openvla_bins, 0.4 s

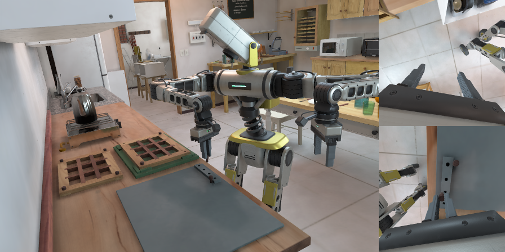R 68 114 1085, 10 95 31, -73 28 -63, 14. L 432 98 877, 9 94 32, 4 -32 95, 80. Base. Camera 544, -10 -94 -32

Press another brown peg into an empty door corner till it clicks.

72 113 171 128 128 128 1 128 128 128 128 128 128 185 128 128 128
